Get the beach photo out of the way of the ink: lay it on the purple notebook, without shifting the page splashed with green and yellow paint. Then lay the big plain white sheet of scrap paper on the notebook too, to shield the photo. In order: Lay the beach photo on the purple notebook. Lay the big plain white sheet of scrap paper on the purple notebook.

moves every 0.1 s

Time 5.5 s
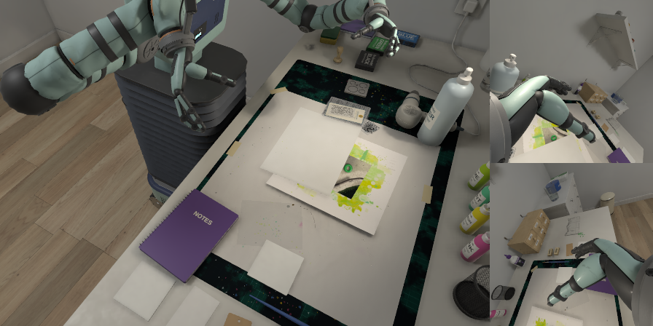C551 R483605361581549467445541427081t513490603i518589604m503590605e399600367 L576622437435515426425499566081t513510603i518411604m503411605e553658535

R499498501 L499498501
Rt506503501i500503499m500501500
Rt531522501i501508497m500508499
Rt549548489i503521488m500519496
Rt544570472i504527481m500530487
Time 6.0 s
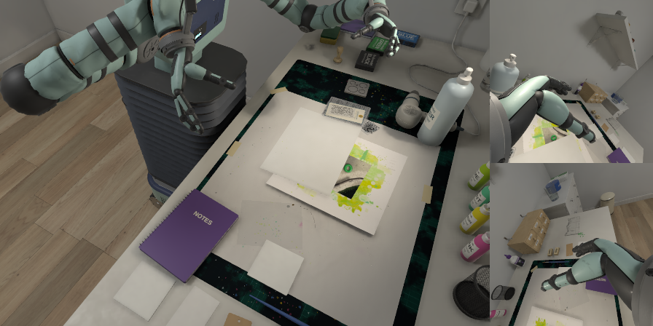C551 R483605361580549467445541427081t530499605i518593603m503594605e398600367 L576622437435515426425499566081t513510603i518411604m503411605e553658535

Rt512577460i504524481m500529483
Rt489558467i502515486m500517489
Rt481533480i501505494m500508493
Rt486512494i500502497m500505495
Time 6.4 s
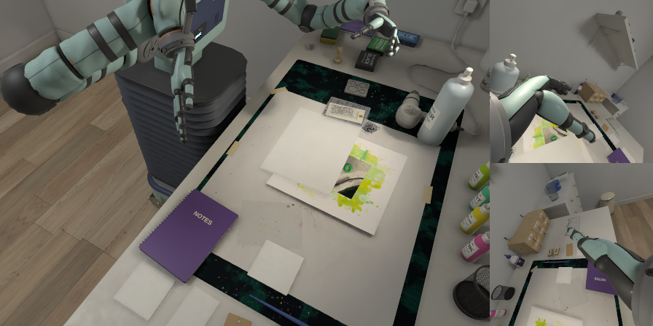C551 R483605361580549467445541427027t554583564i522620583m503625590e398600367 L576622437435515426425499566081t513510603i518411604m503411605e553658535

Rt492504499i500500499
Ri500500499 Lt500501500i500498500
Lt500507497i500492496m500495498
Rt500501499i500501499 Lt500513493i500486493m500489494
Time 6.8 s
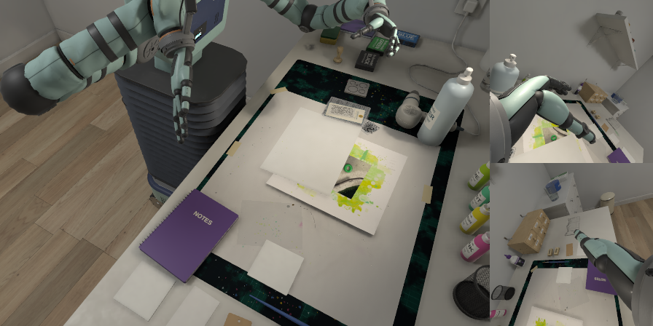C551 R483605361580549467445541427024t546587563i522617586m503629586e398600367 L576622437435515426425499566081t513512603i518410604m503410605e553658535

Ri500501499 Lt499517489i500482488m500482489
Ri501503496 Lt499514489i500485489m500487490
Lt499510491i500490491m500491492
Lt499505495i500493493m500494494
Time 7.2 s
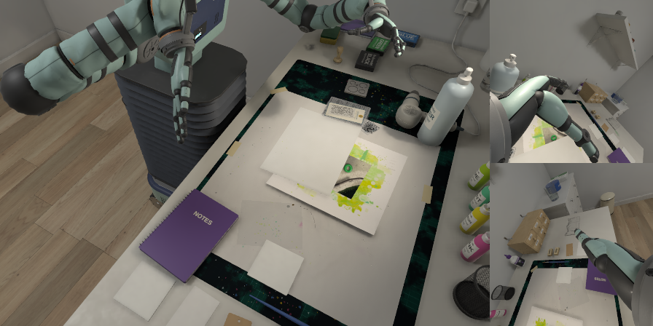C551 R483605361580549467445541427023t547587562i522618585m503629586e398600367 L576622437435515426425499566081t512529591i518393595m503394594e553658535

Lt501502498
Lt501501499i500498497m500497498
R499495502 L499495502i500500499e502493503
R498487503e498487502 L498487502e504479510
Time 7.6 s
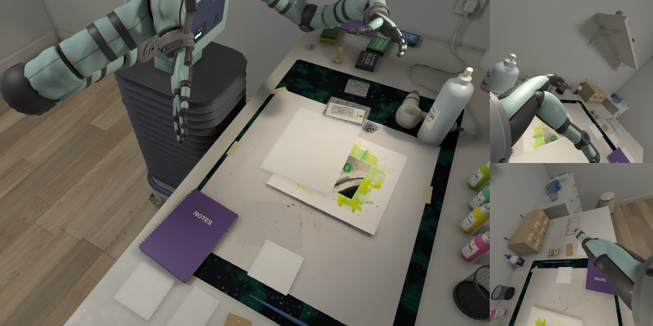C551 R483605361580549467445541427023t547588562i523618585m503629586e398599367 L576621437435515426425499566081t512531589i518390590m503389591e553656536

R497479503499500499500e496478503 L498478502499500499500e503467512
R497473503e496471504 L498472503e501462510
R497472503e497468504 L498472502e500463506
R499476501e496470504 L500477501e498468503
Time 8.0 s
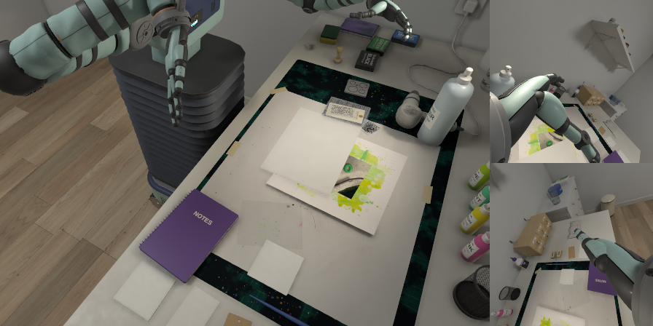C551 R482594361581548466445541427023t547588562i523618585m503629586e397588369 L576610437435515426425501566081t513531589i518390590m503389591e554641541

R501481500e496471504 L501482500e496472501
R501481500e496470504 L501483500e496473501
R500482501e496471504 L500484501e496474501
R500488501500500501500e496474504 L500489501501500501500e494479500
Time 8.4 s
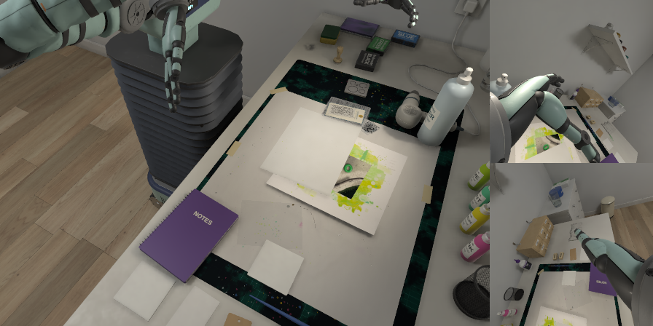C551 R483586361581548466445541427023t547588562i523618585m503629586e395575370 L576602437435515426425500566081t513531589i518390590m503389591e552628542

Le497489499
L500500500
L501500500
hold
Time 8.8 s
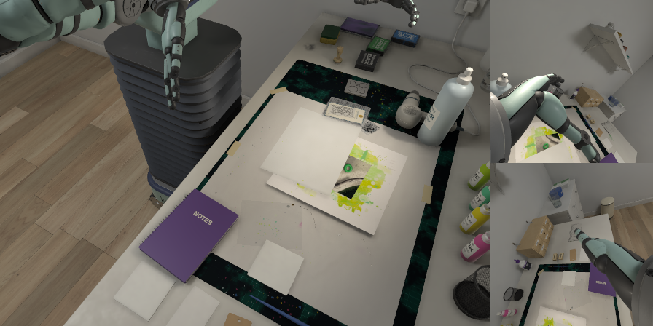C551 R483585361580549466445540427023t547588562i523618585m503629586e395572371 L576602437435515426425499566081t513531589i518390590m503389591e551626542

hold
R498498502501500499500
R498499499503502497500
R499502492507507492500
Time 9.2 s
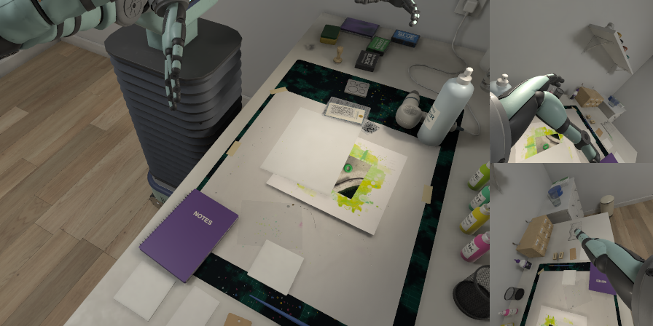C551 R483585361581549467445542428023t547588562i523618585m503629586e394573371 L576602437435515426425499566081t513531589i518390590m503389591e552626542

R500508482514514484500e500517496
R500515474521522476500e499527494
R499524467528529471500e500532495
R500533463533536467500e502540494
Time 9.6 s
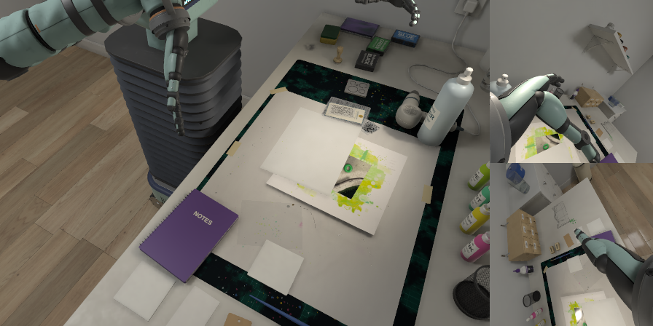C551 R484592348582533452449579466023t547588562i523618585m503629586e394584369 L577602437435515426425499566081t513531589i518390590m503389591e552626542

R504545463537542465500e508547495
R510557468541546464500e515553497
R517569478544549467500e522558500
R527581491546551471500e531558503
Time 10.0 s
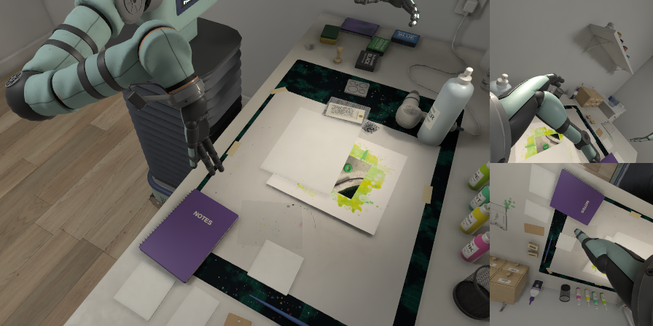C551 R487619333553535423503590543023t547588562i523618585m503629586e400607367 L576602437435515426425499566081t513531589i518390590m503389591e551626542

R539585507546550475500e538554507
R549584522544548480500
R557575535540545485500
R562565545536541488500e554535517
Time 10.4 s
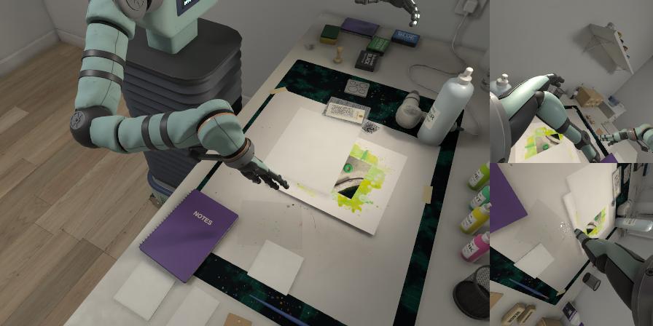C551 R504653338516571432563546563023t547588562i523618585m503629586e420630372 L576602436435515426425499566081t513531589i518390590m503389591e552626542

R563555553531535491500e552526519
R558544556526529494500e550520521
R551533555521524496500e544514520
R543524550516518496500e537509518
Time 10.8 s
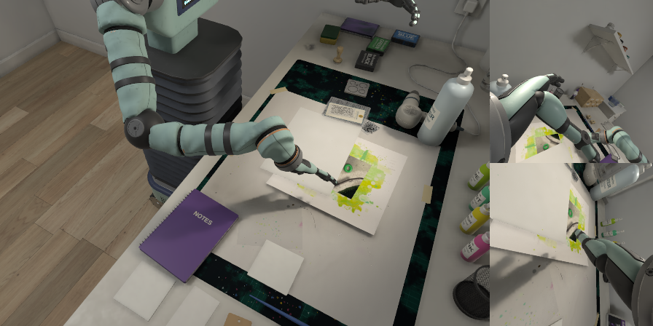C551 R533680365497595470595513530023t547588562i523618585m503629586e441639381 L577602437435515426425499566081t513531589i518390590m503389591e551625542

R532515540512513497500e528506516
R521508528508509498500e519503512
R510503515504504498500e511502506
R502500505
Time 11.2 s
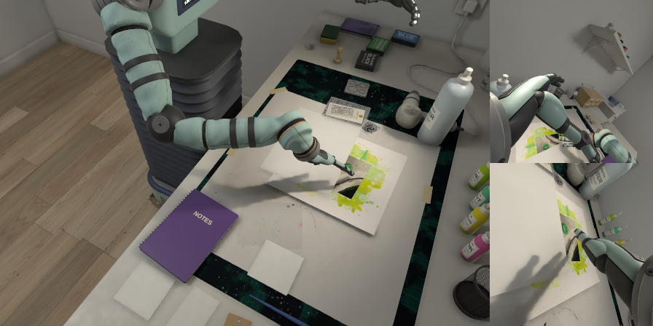C551 R544685378496598483598507517023t547588562i523618585m503629586e450641385 L577602437435515426425499566081t513531589i518390590m503389591e551626542

hold
R499498500500500500500
hold
L499500499
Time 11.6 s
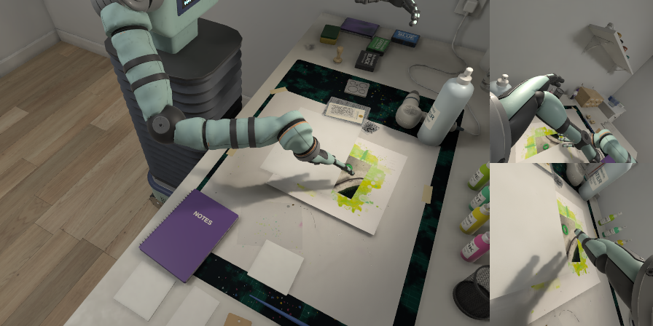C551 R544685378496599484598507517023t547588562i523618585m503629586e450641386 L577602437435515426425499566081t513531589i518390590m503389591e552626542

L499506494502498499500
L498513487505496498500
L498520481508494497500
L498525477511492496500
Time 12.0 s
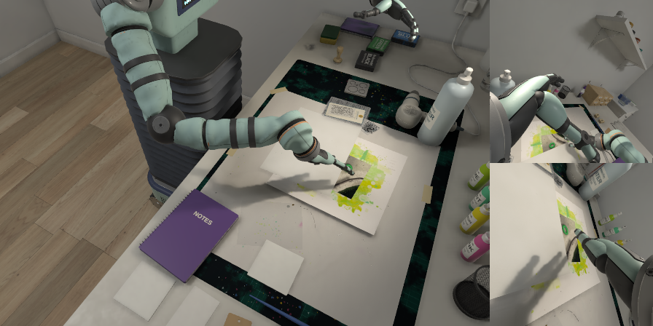C551 R544685378496599484598507517023t547588562i523618585m503629586e450641386 L577610430441524423420496560081t513531589i518390590m503389591e552625540

L496531474513491495500
L495535473514490494500
L494536474514489494500
L494537476514489495500
